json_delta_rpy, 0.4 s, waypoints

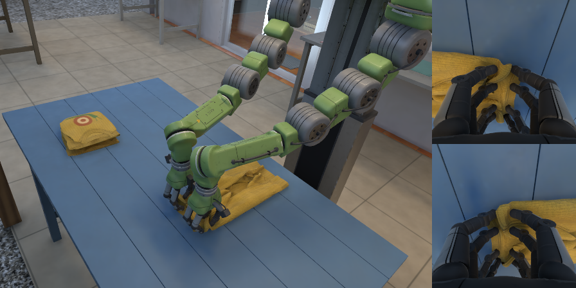R 613 -45 15, -6 5 -100, -100 3 6, 20, tips 18 -18 145, 18 18 145, -18 17 145, -18 -18 145. L 616 58 16, -6 -5 -100, 100 3 -6, 22, tips 18 19 145, 18 -19 145, -18 -19 145, -18 19 145. Base. Camera 1064 535 775, -57 -58 -58, -76 64 10

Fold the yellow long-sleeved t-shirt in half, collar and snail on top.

{"right": {"position": {"x": -2.3, "y": -0.7, "z": -5.9}, "rotation": {"roll": 0.1, "pitch": 0.4, "yaw": 0.0}, "grip": 0.00, "thumb": {"thumb_x": 0.0, "thumb_y": 17.5, "thumb_z": -5.6}, "index": {"index_x": 0.0, "index_y": -24.4, "index_z": -8.5}, "middle": {"middle_x": 0.0, "middle_y": -24.2, "middle_z": -9.4}, "ring": {"ring_x": 0.0, "ring_y": 23.2, "ring_z": -8.5}}, "left": {"position": {"x": -3.2, "y": 0.7, "z": -6.7}, "rotation": {"roll": -0.3, "pitch": 0.5, "yaw": 0.0}, "grip": 0.00, "thumb": {"thumb_x": 0.0, "thumb_y": -20.4, "thumb_z": -7.2}, "index": {"index_x": 0.0, "index_y": 26.8, "index_z": -10.2}, "middle": {"middle_x": 0.0, "middle_y": 26.3, "middle_z": -10.6}, "ring": {"ring_x": 0.0, "ring_y": -25.8, "ring_z": -10.4}}, "base": {"forward": 0.1, "left": 0.0, "turn_left": 0.0}}
